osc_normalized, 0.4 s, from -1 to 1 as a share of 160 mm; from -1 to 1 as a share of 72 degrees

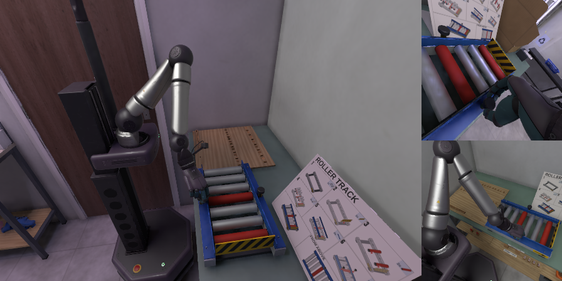R 339 -268 110, -1 0 -100, 46 -89 -1, 24, tips 15 27 124, 23 66 125, 5 66 125, -10 41 57, -22 41 51. Base. Camera 325 -833 745, 9 83 -55, 99 -13 -3

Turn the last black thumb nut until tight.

[-0.006, 0.003, -0.004, -0.009, -0.001, -0.630, 0.82, 0.003, 0.022, -0.008, -0.001, -0.014, -0.005, 0.000, -0.010, -0.005, 0.001, 0.012, -0.006, -0.004, 0.009, -0.008, 0.000, 0.000, 0.000]
